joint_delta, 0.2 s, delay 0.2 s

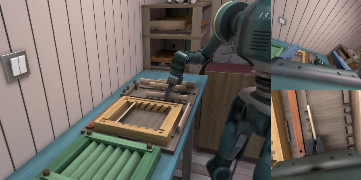R joints -7 47 -17 135 24 -98 71, 325 -298 57, 28 -17 -94, -53 -85 0, 8. L joints 82 43 -8 143 -89 84 67, 284 101 574, 59 -78 -18, -71 -62 35, 110. Torso joints 486. Base. Camera 713 720 529, -19 -90 -38, -97 22 -4

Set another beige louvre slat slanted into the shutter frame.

R510503509514515478501492 L500500500500500500500500 B500500500
